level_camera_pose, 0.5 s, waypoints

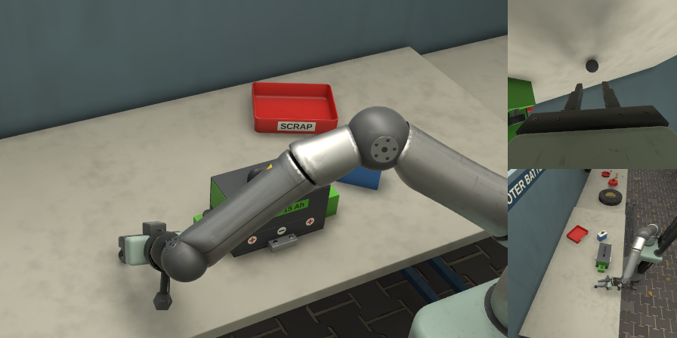R -158 1014 1026, -47 54 70, -88 -23 -41, 36. Camera 1918, 4 63 78, 100 -6 0
R460754507453554570412477459036

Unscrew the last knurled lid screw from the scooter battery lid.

R470745511465577554415450516033
